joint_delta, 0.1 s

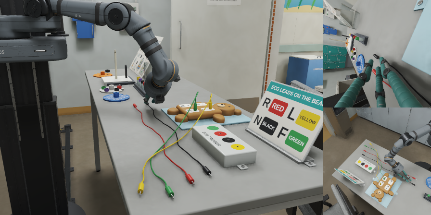R joints -58 -1 88 59 23 89 34, 130 525 893, -82 4 -57, 32 85 -41, 24. Torso joints 885. Base. Camera 1302 194 1232, -91 30 -30, 31 95 0

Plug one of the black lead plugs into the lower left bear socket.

R482495496530530470499500 B500500500
